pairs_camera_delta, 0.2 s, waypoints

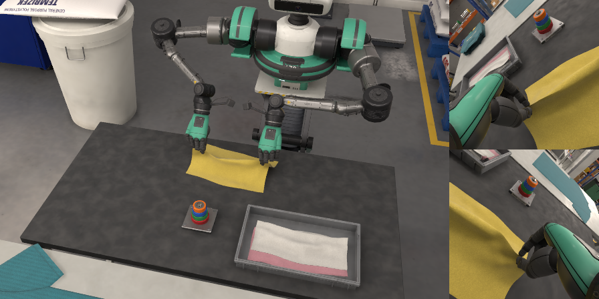R -81 1 1683, 1 74 68, -23 66 -72, 0, tips 16 39 123, 17 55 124, 7 45 65, -10 42 58, -21 40 53. L 140 42 1631, -1 74 67, 24 -65 72, 0, tips 15 -39 124, 17 -54 125, 7 -45 65, -10 -42 58, -22 -41 53. Base. Camera 1193, 1 -74 -67

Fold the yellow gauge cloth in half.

R: position x=+3 y=+4 z=+18 grip=+3 thumb thumb_x=-1 thumb_y=-7 thumb_z=+1 index index_x=-1 index_y=+7 index_z=+1 middle middle_x=+0 middle_y=-3 middle_z=+5 ring ring_x=+0 ring_y=-1 ring_z=+4 little little_x=+0 little_y=-1 little_z=+4 | L: position x=+3 y=+6 z=+18 grip=+3 thumb thumb_x=+0 thumb_y=+7 thumb_z=+0 index index_x=-1 index_y=-7 index_z=+0 middle middle_x=-1 middle_y=+1 middle_z=+7 ring ring_x=+0 ring_y=+2 ring_z=+4 little little_x=+1 little_y=+2 little_z=+3 | base forward=+0 left=+0 turn_left=+0.0
